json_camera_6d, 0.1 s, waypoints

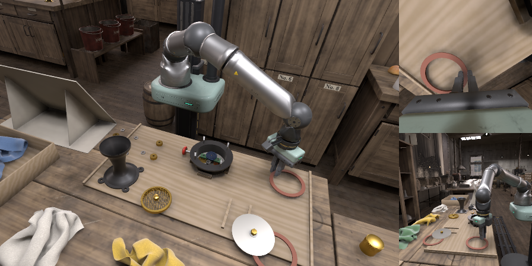R 258 127 797, -6 78 62, -58 -53 61, 10. Camera 610, 6 -78 -62
{"arm": {"position": [0.258, 0.127, 0.797], "rotation": [-0.809, 0.323, -0.490, -0.584, -0.534, 0.612], "gripper": 0.010}}

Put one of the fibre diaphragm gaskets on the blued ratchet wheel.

{"arm": {"position": [0.258, 0.098, 0.776], "rotation": [-0.811, 0.311, -0.495, -0.580, -0.536, 0.614], "gripper": 0.000}}
